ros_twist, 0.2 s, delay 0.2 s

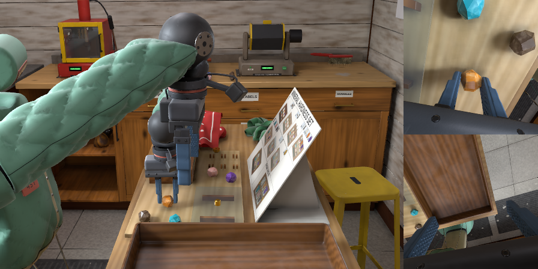R 631 -378 315, 0 0 -100, 0 -100 0, 110. L 517 13 39, 0 0 -100, -99 -12 0, 32. Camera 730 -1106 628, -10 94 -34, 100 10 -1

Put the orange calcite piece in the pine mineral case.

right_twist: {linear: {x: -0.001, y: -0.002, z: -0.001}, angular: {x: 0.00, y: 0.00, z: 0.00}}
right_gripper: {position: 0.110}
left_twist: {linear: {x: -0.021, y: 0.081, z: 0.158}, angular: {x: 0.01, y: 0.00, z: 0.26}}
left_gripper: {position: 0.022}
